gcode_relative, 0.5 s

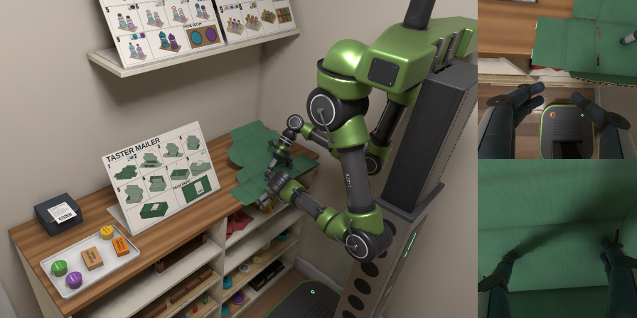R 446 -92 876, 2 -1 -100, -4 -100 1, 126, tips 0 -75 145, 12 74 147, -12 74 147. L 329 126 895, 49 -2 -87, -5 -100 0, 40, tips 0 29 145, 12 -28 146, -12 -28 147. Base. Camera -333 1032 1845, 56 -61 -56, -71 -70 6

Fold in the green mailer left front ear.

T1 G91 G1 X0.0 Y0.0 Z0.0 A0.0 B0.0 C0.0 S118.1
T1 M100 (index) 0.0 -1.3 0.4
T1 M100 (middle) 0.0 -1.3 0.1
T2 G91 G1 X53.7 Y-12.7 Z10.3 A0.4 B1.7 C0.1 S40.4
